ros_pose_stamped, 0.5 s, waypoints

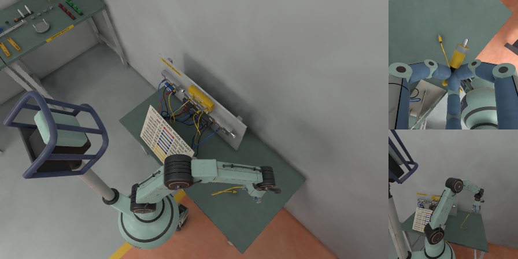R 251 -443 1109, -3 -2 -100, -95 30 3, 0, tips 0 -12 132, 9 5 132, 0 1 133. Base. Camera -56 -312 2278, 37 21 -90, 46 -89 -2
pose: {position: {x: 0.2512, y: -0.4432, z: 1.1092}, orientation: {x: 0.592, y: -0.806, z: -0.003, w: 0.018}}
gripper: {position: 0.0001}
thumb: {thumb_x: 0.0000, thumb_y: -0.0121, thumb_z: 0.1321}
index: {index_x: 0.0094, index_y: 0.0052, index_z: 0.1318}
middle: {middle_x: -0.0003, middle_y: 0.0012, middle_z: 0.1329}
base: {forward: 0.0000, left: 0.0000, turn_left: 0.000}

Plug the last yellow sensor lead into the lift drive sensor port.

pose: {position: {x: 0.2137, y: -0.4269, z: 0.9290}, orientation: {x: 0.550, y: -0.834, z: -0.051, w: -0.010}}
gripper: {position: 0.0000}
thumb: {thumb_x: 0.0000, thumb_y: -0.0019, thumb_z: 0.1252}
index: {index_x: -0.0036, index_y: -0.0017, index_z: 0.1208}
middle: {middle_x: 0.0137, middle_y: -0.0077, middle_z: 0.1190}
